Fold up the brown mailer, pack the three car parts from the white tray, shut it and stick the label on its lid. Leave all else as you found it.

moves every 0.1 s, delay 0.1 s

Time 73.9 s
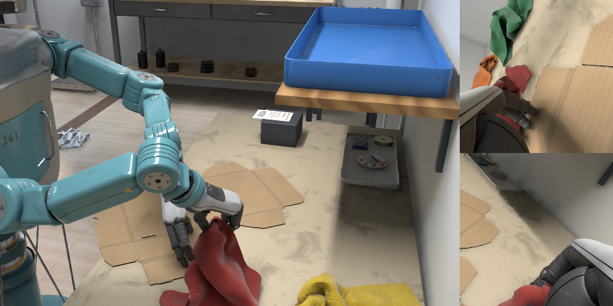C526 R494633439495597523598500521000t516531623i521545624m507545624e406609426 L478651457533594503496499600093t517506624i525394623m505402627e442600549

Li500507502m499496498
R500503500500500501500 Li500507503
Li499507503m500498499
Li499508503
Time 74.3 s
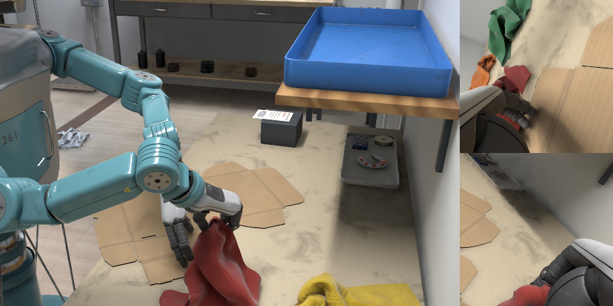C526 R494633439495597523598501521000t516531623i521545624m507545624e406609426 L478651457533594504496498600095t516507624i524395624m504400625e442599548

R500500498499500500500 L500503500503500500500t499502499i499506502m500497500
R497493490496503499500 L498498493506501496500t500505499i499504502m500494500
R493485482494506497500 L496493485509502492500m500495500
R491483478494507497500 L494492479509502492500t500503499i499500500
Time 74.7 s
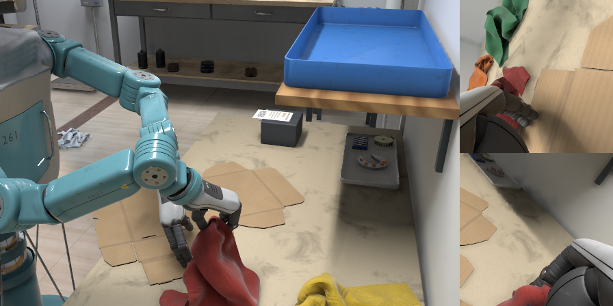C526 R493631437496598519598500518000t516531623i521545624m507545624e405609425 L477650456537593508497493600096t515510624i522399626m504395625e441598546

R490489477495506498500 L494494478506502494500i499497499
R489492479497505499500 L495499482i499496499
R489494480499504500500 L496505487i500496499
R488497482500504501500 L498510495500501499500
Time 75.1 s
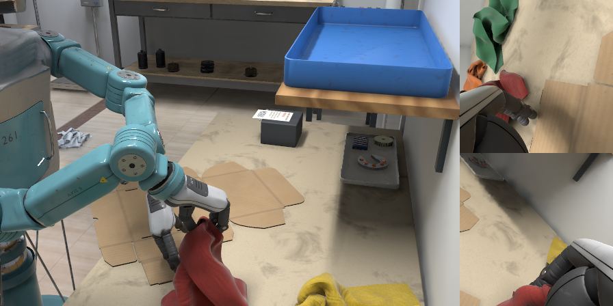C526 R489626427501599513600498509000t516531623i521545624m507545624e401610420 L475648447543589513498486599096t515512623i521395625m504394625e435594533

R486501486500504501500 L500512504
R483503491499504501500 L502508516500502500500
R479505493498504501500 L503505527501504501500
R477507495498505501500 L504504533501505501500i502505502e521502537
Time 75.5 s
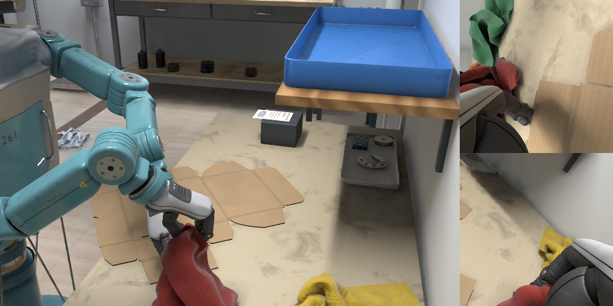C526 R482626422501599512600499504000t516531623i521545624m507545624e396612415 L475651450544589511501487599096t515512623i520390622m504394625e436596535

R477507495498505501500 L503503534501505500500
R477506495498505502500 L503502533502505500500i503507503
R477507495497505502500 L503502532502504501500i503507503
R478509496498505501500 L503500528502504501500
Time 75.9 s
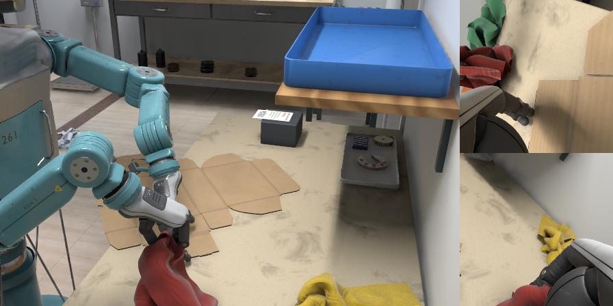C526 R472628419500600509600500496000t516531623i521545624m507545624e388617411 L476650463545589508508487599096t515512623i520391623m504394625e444597551

R481512498498505501500 L502498523502503501500i502507502
R486518501499504501500 L501492512502502500500
R490523504500504501500 L500486503i501503501
R493524506500504500500 L499482500i499498500
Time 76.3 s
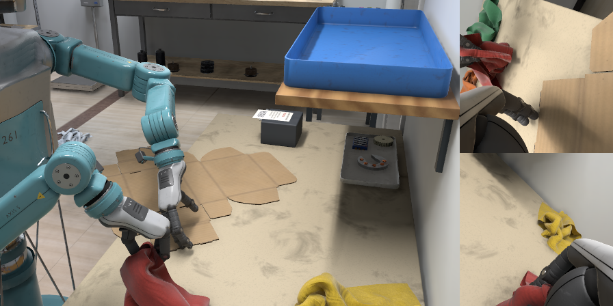C526 R465635419499600507599501489000t516531623i521545624m507545624e381622409 L477648470545589507512486598096t515512623i523399625m504394625e446597560

R494522506500504500500 L499481503i499496499
R497519505 L499481512
R499516503500502501500 L498479519i499498499
R500515503 L497479523e506487524
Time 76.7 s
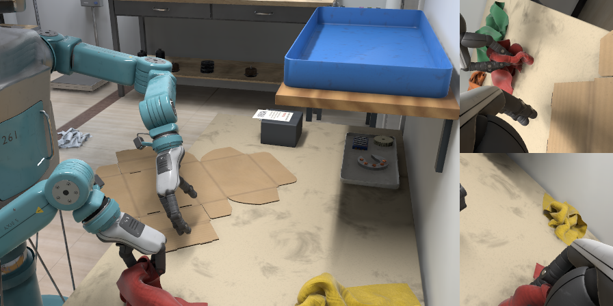C526 R463643421500600507599501485000t516531623i521545624m507545624e376628411 L476640473545589507512486598096t515512623i522395625m504394625e448593562

R500513503500501500500 L497480522
R500509502 L498488514i500497499
L500496505
hold
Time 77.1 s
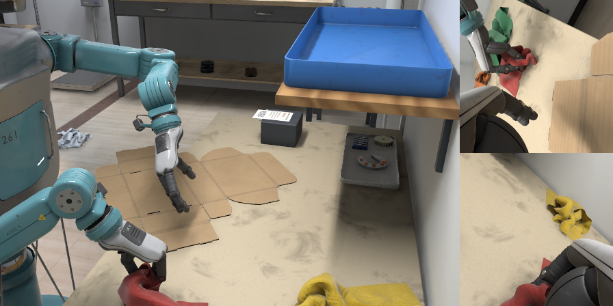C526 R463648422499600507599502483000t516531623i521545624m507545624e374630412 L475633481545589507512486598096t515512623i521397625m504394625e449589571

hold
L500500500
hold
R499499500
L500500500
R499499500
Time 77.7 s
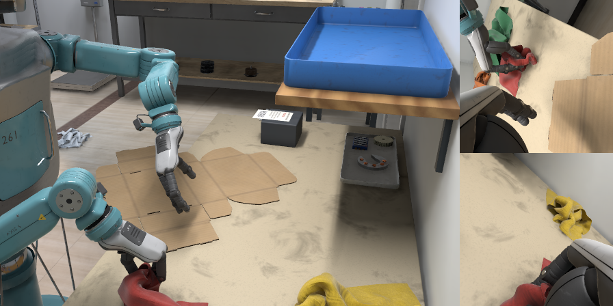C526 R463647422499600507599502483000t516531623i521545624m507544624e374630412 L475633481545589508512486598096t515512623i521395624m504394625e449589571

hold
L500500499
hold
hold
hold
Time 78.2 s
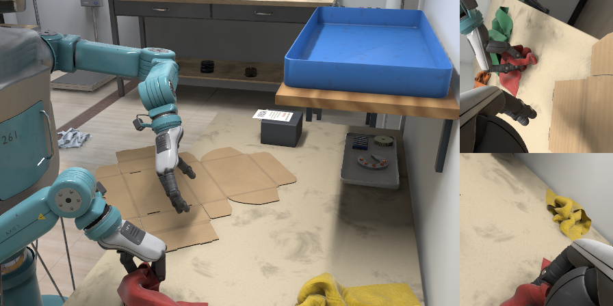C526 R463647422499600507599502483000t516531623i521545624m507544624e374630412 L475633481545589508512486598096t515512623i521395624m504394625e449588571

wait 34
R500499501
R504495505
R508491511
R510492515
R511495516
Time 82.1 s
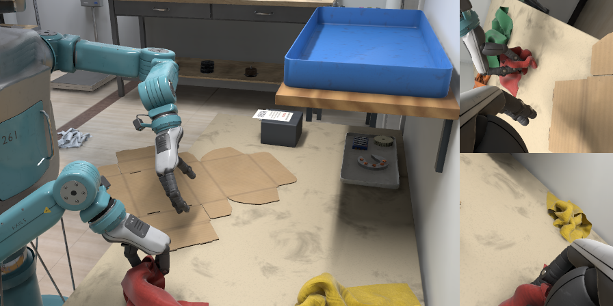C526 R465645425499600507599502484000t516531623i521545624m507545624e377629413 L475633481545589508512486598096t515512623i521395624m504394625e449588571

R511498517
R511500517
R510503515
R508505510
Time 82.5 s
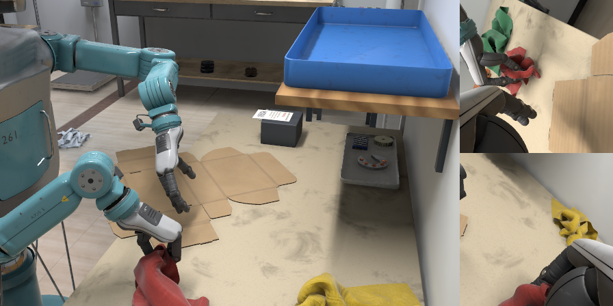C526 R469644432499600507599502483000t516531623i521545624m507545624e382629417 L475633481545589508512486598096t515512623i521395624m504394625e449588571

R504509502
R501511496
R500508495
R500503498
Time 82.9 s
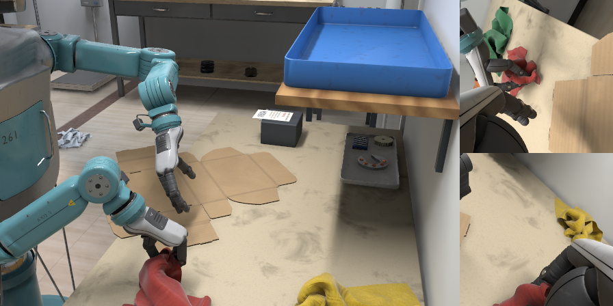C526 R471648433499600507599502483000t516531623i521545624m507544624e383629419 L475633480545589508512486598096t515512623i521395624m504394625e449588571

hold
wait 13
Rt502521492i498486493m498494496
Rt500501501i501510503m498511503
Rt499476503i501544504m499540505
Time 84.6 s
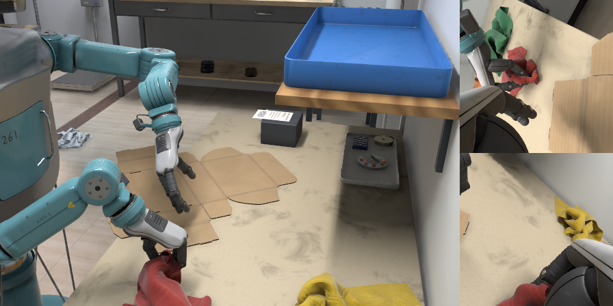C526 R471648432499600507599502483000t516531623i521546624m507544624e383630418 L475633481545589508512486598096t515512623i521395624m504394625e449589571

Rt499458500i501557500m499556502
Rt500462499i499546497m499544499
Rt500478497i499524495
Rt500491498i499508498m499511497
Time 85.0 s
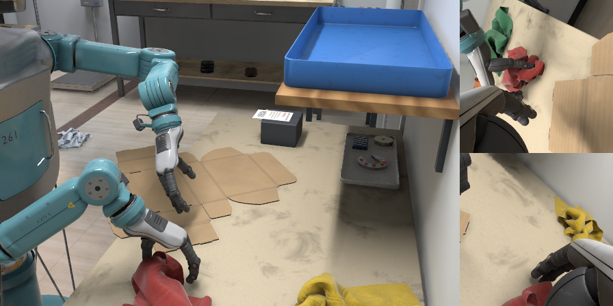C526 R471648432499600507599502483084t515497625i522598626m505595628e383630418 L475633480545589508512486598096t515512623i521395624m504394625e449589571

Rt500496499
hold
hold
hold
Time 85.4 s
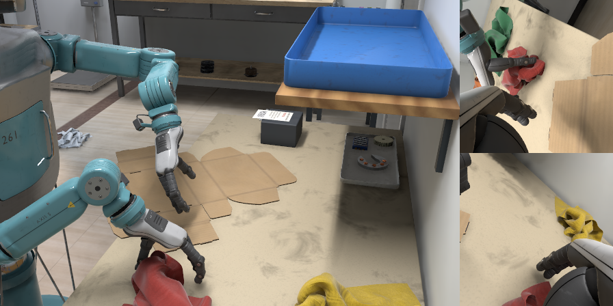C526 R471648432499600507599502483096t515488623i521606624m504606625e383630418 L475633480545589508512486598096t515512623i521395624m504394625e449589571

hold
R500499500
hold
R500495500
R500487500
R500479500
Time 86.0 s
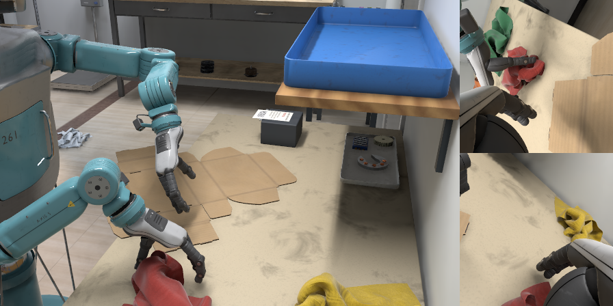C526 R471647432499600507599502483096t515488623i521606624m504606625e383629418 L475633480545589508512486598096t515512623i521395624m504394625e449589571

R500476500
R500476501
R498476503
R495476506
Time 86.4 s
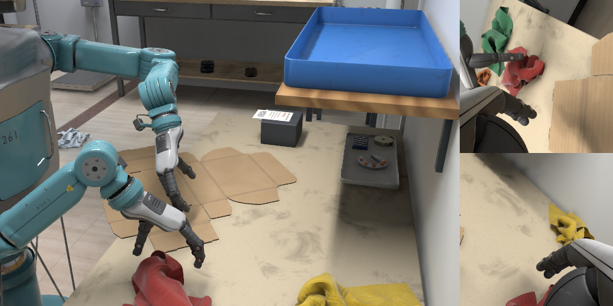C526 R471638433500600507599502483096t515488623i521606624m504606625e386626418 L475633480545589508512486598096t515512623i521395624m504394625e449588571

R493475509
R493478510
R495488507
hold
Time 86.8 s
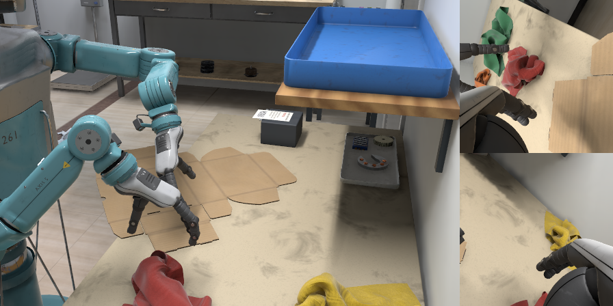C526 R468628436500600507599501483096t515488623i521606624m504606625e389623417 L475633481545589508512486598096t515512623i521395624m504394625e449588571

R500500500
hold
hold
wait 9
B499507500
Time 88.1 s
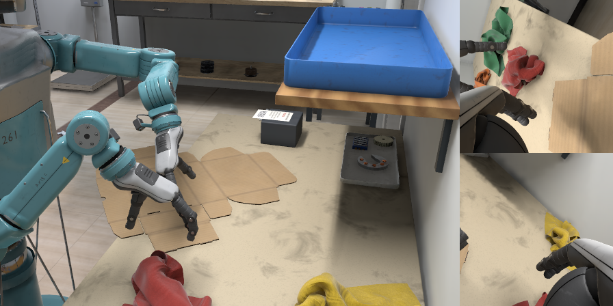C526 R468627436499600507599502483096t515488623i521606624m504606625e390623418 L475633481545589508512486598096t515512623i521395624m504394625e449589571

B498519500
B496533500
B494545500
B493554500
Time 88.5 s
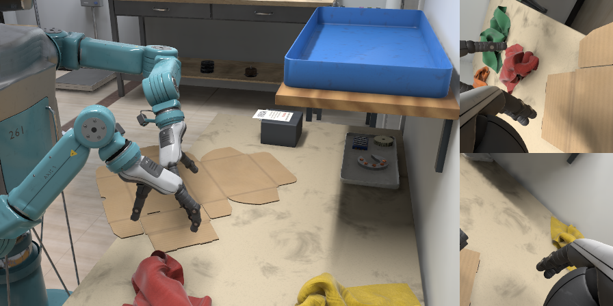C526 R469627446499600507599502483096t515488623i521606624m504606625e391623425 L477633490545589508512485598096t515512623i521395624m504394625e451588578

B493558500
L500500501 B493559500
B493555500
B494547500
